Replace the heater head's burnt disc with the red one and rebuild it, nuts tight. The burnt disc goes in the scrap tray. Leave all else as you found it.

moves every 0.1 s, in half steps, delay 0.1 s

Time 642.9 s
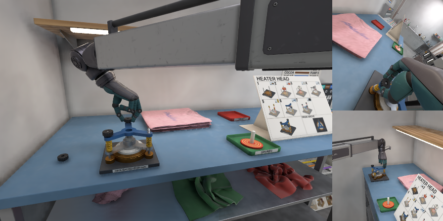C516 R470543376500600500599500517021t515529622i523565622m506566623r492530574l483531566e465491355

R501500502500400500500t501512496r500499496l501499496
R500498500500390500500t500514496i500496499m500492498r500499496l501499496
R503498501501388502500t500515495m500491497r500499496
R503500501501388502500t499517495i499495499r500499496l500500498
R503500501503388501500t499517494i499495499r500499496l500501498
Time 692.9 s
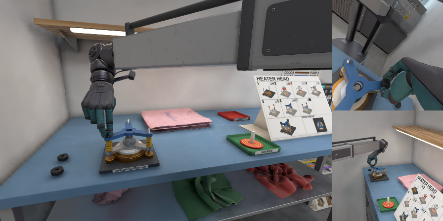C516 R463543347500600500518500402021t515528622i524563623m506566623r492528564l483531557e474491360

Rt500499500i499501500r500500499
Rm500501500r500500499
R503498501498512501500t500497500i500504500m500503500r500500501l500500501
R503496501500552500500t500496500i500509500m500505500r500500503l500499504
R503496501500590500500i500508499l500500504
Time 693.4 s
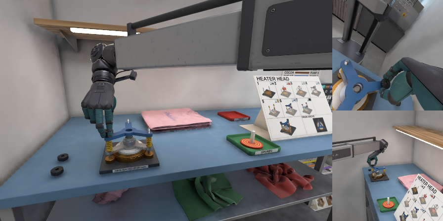C516 R462543347500600500509500400027t515526622i524567623m506569623r492528565l482531557e475491360

R503496501501608502500t500499500i500504499m500502500r500502508l500501507
R503498501499612503500i500499500m500499500r500501506l500501509
R502498499499612503500m500499500r500501505
R500500500501612502500i500499500r500501503
R501500502501612502500r499501503l500501504
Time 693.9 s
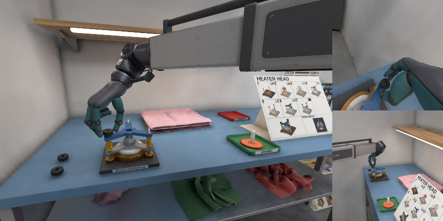C516 R462543347501600499421500439032t515524622i524571623m506571623r492530575l482532567e499491354

R503498501501612502500l500501502
R503498501503612501500r500501502l500501502
R503500501503612501500
R500500500503608501500
R500498500503606501500
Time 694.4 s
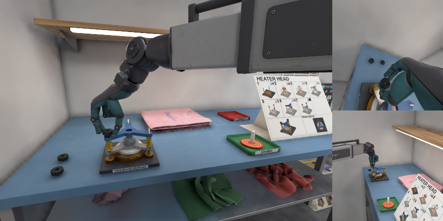C516 R462543347501600499407501537032t515524622i524572623m506571623r492531578l482533570e510490330

R499498503503608501500
R499498503502610499500
R499498503504612499500
R501498504504612499500
R501498504501612497500
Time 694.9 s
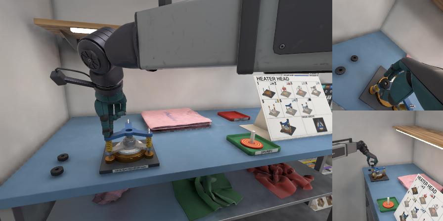C516 R462543347499600499483501598032t515524622i524572623m506571623r492531578l482533570e497490312

R501500504501612497500
R501500504501612497500
R501500504499612498500
R501500502499612496500
R503502501499604496500
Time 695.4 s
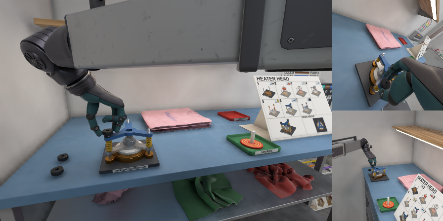C516 R462543348498600500576501565032t515524622i524572623m506571623r492531578l482533570e470491316

R503500503499566496500
hold
R501498502497504499500
R501500502
hold
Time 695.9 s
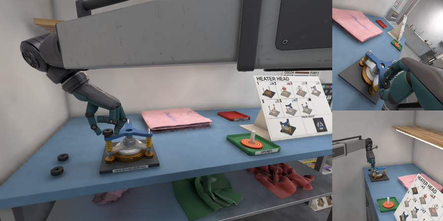C516 R462543348500600500595500530032t515524622i524572623m506571623r492531578l482533570e460491326

Rt500502500i500499500m500499500
Rt500505500i500496500m500495500
hold
Rt500504500i500496500m500495500
Rt500499500i500496500m500496500
Rt500501500i500498500m500499500
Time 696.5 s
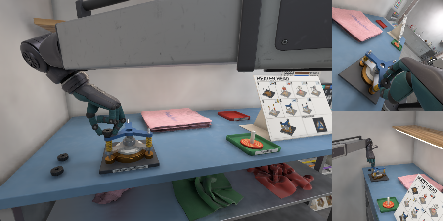C516 R462543348500600500595500530025t515527622i524568623m506566623r492531578l482533570e460491326

Rt500508498i500498500m500497499r500500498l501500500
Rt501516495i499496499m500494497r500499496l501499497
R501500504500494500500t502519493i499493498m499492496l501499496
R501500504500454500500i499494498r500499496l502499496
R503498501501412502500t501518494i499493498m500490497r500499496l502499496
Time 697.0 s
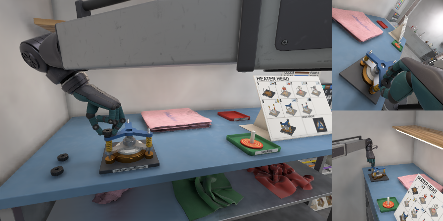C516 R462543348500600500593500536020t515530621i523564622m506565622r492531575l483532567e460491326

R503498501501392502500r500499496l501499496
R503498503500388500500r500499496l501499496
R501498502502388499500r500499496l501499496
R501500502503388501500r500499496
R503500501501388502500r500499496l500500498
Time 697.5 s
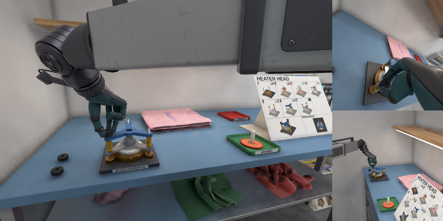C516 R462543348501600499520501598020t516529622i523564622m506565623r492529570l484530560e480491312

R503500501499388503500i499494499r500499496
R503500501500388504500
R503500501500388504500t500518494r500500497l500501499
R503500501499390503500
R503500503499392503500
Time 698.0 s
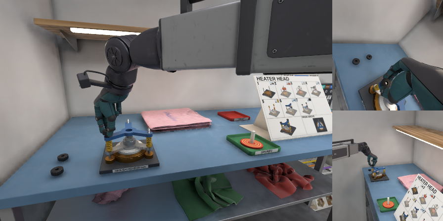C516 R462543347501600500426501567020t516530622i523564623m507565623r492528566l483530557e505491318

R503500503499390503500t499517494r499501498
R503500503499388503500
R501500504497388503500
R501498504496388501500
R501498504496388501500
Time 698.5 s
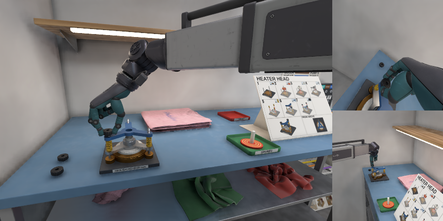C516 R462543347500600501404501471020t516530622i523564623m507565623r492529565l483531557e508491340

R501500504498388501500
R501500504497388499500
R501498504497386499500
R501498504497386499500
R501498502499392498500
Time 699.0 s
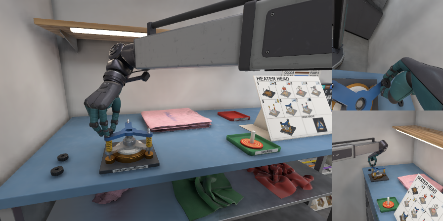C516 R463543347499600501477501403020t516530622i523564623m507565623r492529565l483531557e489491359

R501498502499430496500
hold
hold
R501498502500498500500
hold
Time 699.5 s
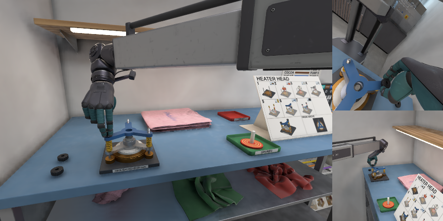C516 R463543348500600500518500402020t515530622i523564623m507565623r492529565l483531557e475491360

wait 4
R502498499
hold
hold
R500498500500502500500t499514496i500495499m499491497
R500498500500504500500t500505499i500498500m500497499r500500499
Rt500499500i499500500m500501500r500501500
Ri499501500r499500500
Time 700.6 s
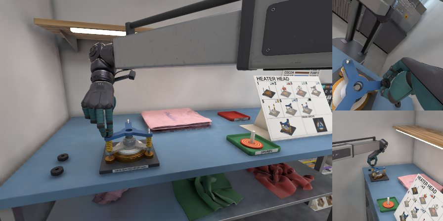C516 R463543347500600500518500402021t515529622i524564623m506565623r492529565l483531557e475491360

Ri500501500m500501500r499500500
R503500501498508501500t500500499i500501500m500501500r500500499
R503498501500546500500t499498500i500503500m500503500r500500499
R503496501500588500500t499496500i500505500m500505500r500500503l500500502
R503496501498608501500i500505500l500499506
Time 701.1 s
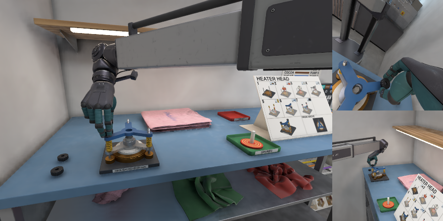C516 R462543347500600500503500400026t516526622i523566623m506568623r492529565l483531557e478491360

R503498501499612503500t500498500r500499506l500501507
R503498501501612502500r500500506l500500507
R502498499501612502500r500501503l500502508
R501498502501612502500r500501503
R501498502501612502500r500501503l500501505
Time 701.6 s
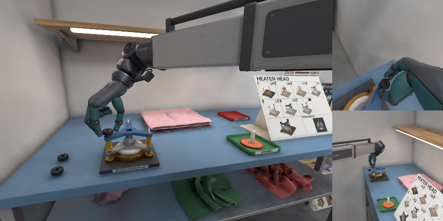C516 R462543347501600500416501445033t515523622i523571623m507572623r492529574l482531566e502490350

R503500501501612502500r500501502l500501502
R503500501503612501500r500501502l500501502
R500498500503610501500
R500498500503608501500
R501498502503608501500
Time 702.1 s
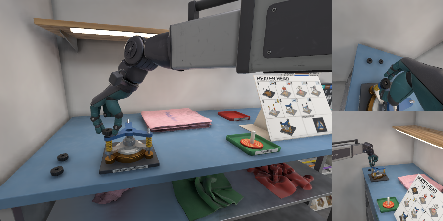C516 R462543347501600498410501544033t515523622i523571623m507572623r492531578l482532570e509490326

R500498504504610499500
R500498504504612499500
R500500504504612499500
R501500504501612497500
R501498504501612497500
